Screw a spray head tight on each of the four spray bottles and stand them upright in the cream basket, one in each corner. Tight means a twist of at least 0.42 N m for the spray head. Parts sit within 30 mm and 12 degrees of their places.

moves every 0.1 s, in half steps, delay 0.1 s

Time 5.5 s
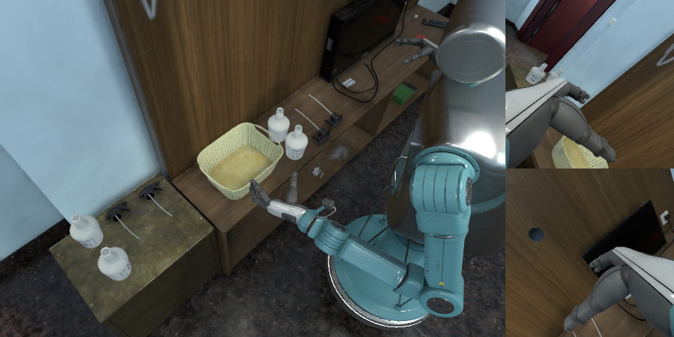C556 R639716527403523503504502600096t515488623i521606624m504606625e710691436 L513716388483502599598490517096t515512623i521394624m504394625e609721311

hold
Rt500499499i500502499
Rt500492497i500509496m500505498
Rt500484492i500518490m500514492
Rt500480487i500522485m500516489
Rt498484487i500518486m500515488
Rt498491491i500512489m500512490
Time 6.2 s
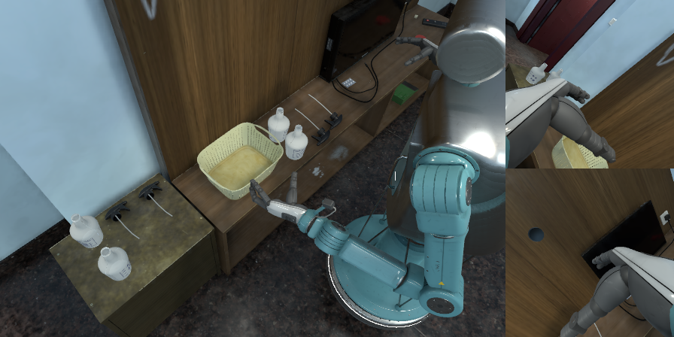C556 R639716527403523503504502600096t515473616i521621617m504618618e710691436 L513716388483502599598491517096t515512623i521394624m504394625e609721311

Rt500496495i500504495
hold
hold
R500504500e495510497 L500506500
R500516500e481534490 L500516500e496510495
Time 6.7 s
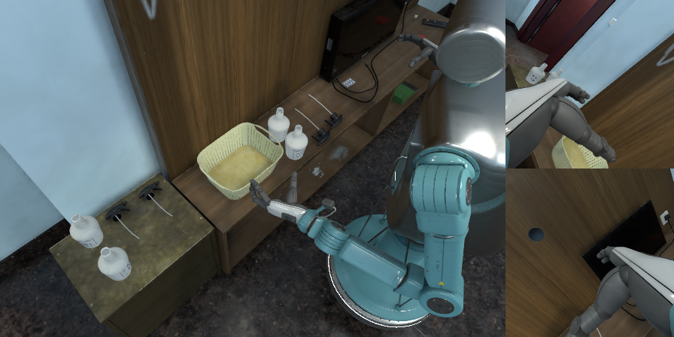C556 R639716527403523503504502600096t515464606i521630607m504630608e710691436 L513716388483502599598491517096t515512623i521394624m504394625e609721311

R498530501e469556484 L498532501e495522491
R498542501499500498500e462570485 L498544501499500498500e491528486
R500552500e456576484 L500554500e489528480
R500552500e461570488 L500552500e489528480
R500548500e465562492 L500548500e490530485
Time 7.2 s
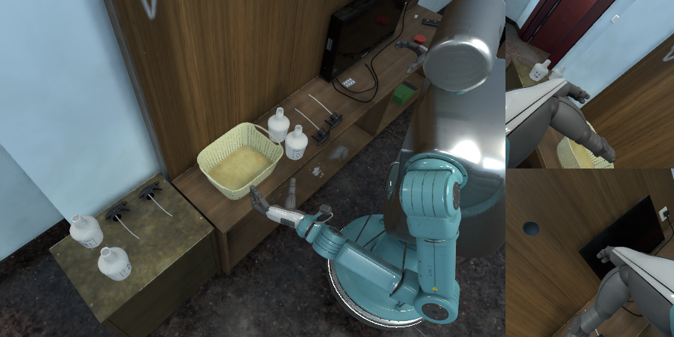C556 R638726527403524503503502600096t515464606i521630607m504630608e701706433 L513726388483503599598490517096t515512623i521394624m504394625e607727308

R500542500e471556493 L500542500e491530489
R500540500e472552494 L500540500e494530492
R500542500e471552496 L500542500e491528489
R500540500e472550497 L500540500e491526489
R500538500e473548496 L500538500e490524488
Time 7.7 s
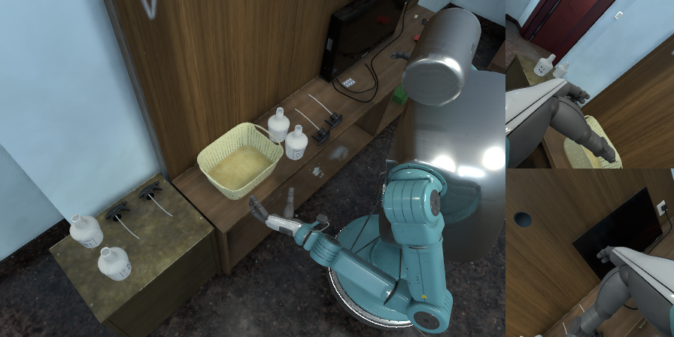C556 R638738527403524503503502600096t515464606i521630607m504630608e693721431 L513738388483503599598490517096t515512623i521394624m504394625e605735305

R500538500e473550499 L500538500e489524486
R500540500e470552498 L500538500e489524486
R500534500e473550499 L500532500e494524492
R503520500501500502500e477540498 L502518499501500502500e499522496
Re486524499
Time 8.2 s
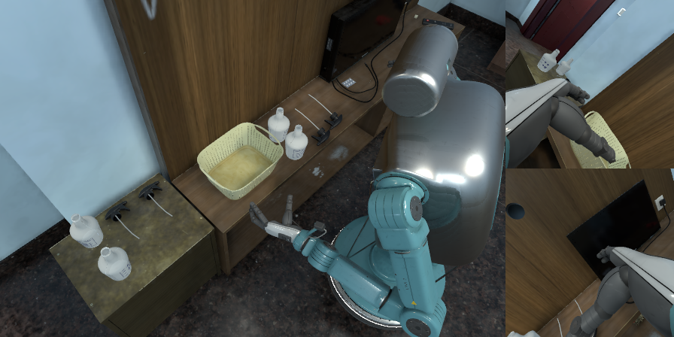C556 R639748527403524503504502600096t515464606i521630607m504630608e685735430 L513748388483503599598490517096t515512623i521394624m504394625e603741302

L500498500
R500500500
hold
hold
B499501499
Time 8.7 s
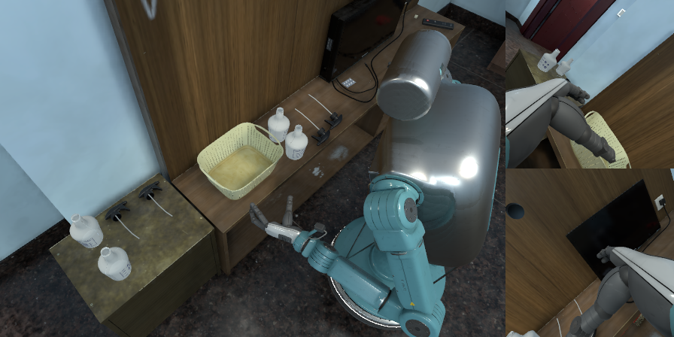C556 R639749527403523503503502600096t515464606i521630607m504630608e684738430 L513748388483502599598490517096t515512623i521394624m504394625e603743302

B495508497
B488519493
B481531488
B476541485
B472547483
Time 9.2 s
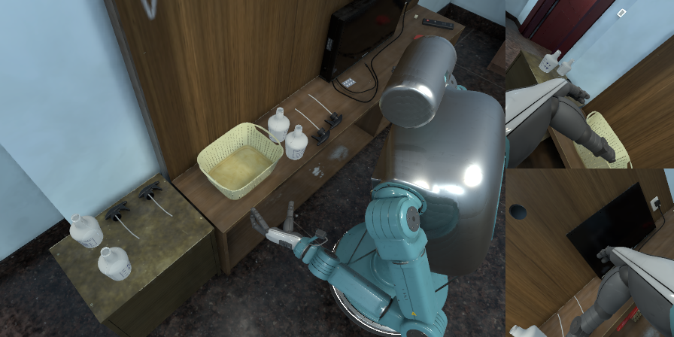C556 R642749519403523505506502600096t515464606i521630607m504630608e685738420 L514748382485502599598490515096t515512623i521394624m504394625e602743294

B470550481
B470551480
B472548481
B475542484
B479533487
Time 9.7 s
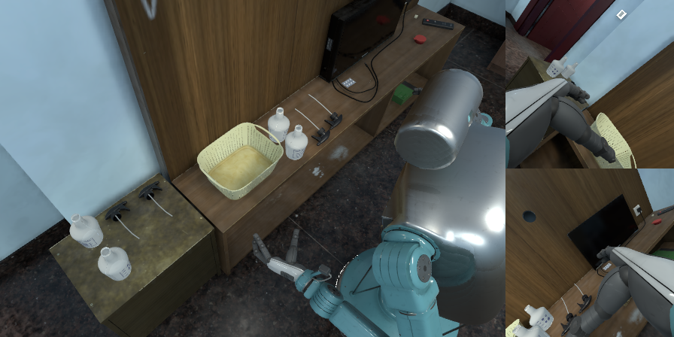C556 R653749486404523512513502599096t515464606i521630607m504630608e689738385 L515748359492502600599490508096t515512623i521394624m504394625e597743265

B486523491
B493512496
hold
hold
hold
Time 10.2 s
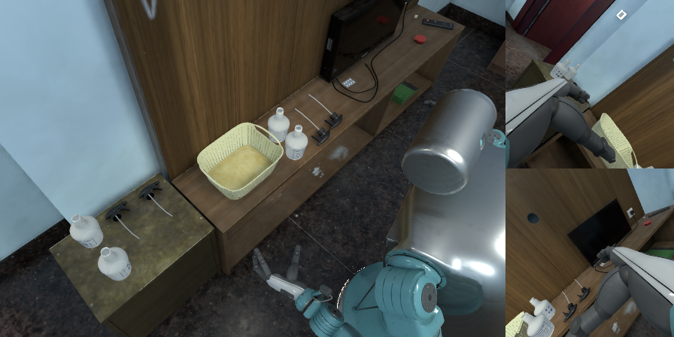C556 R657749473404523515516502599096t515464606i521630607m504630608e690738370 L516749349495502600599490505096t515512623i521394624m504394625e594743253

hold
hold
R500500503t500500501i500499501m500499501 L501500502498500501500
R497494513496504508500t500506506i500493506m500494506e512492508 L504504507495506509500t500494501i500506501m500506500
R496490524493508516500t500512510i500488510m500488510e520486512 L507506515491512518500t500489501i500511501m500512500
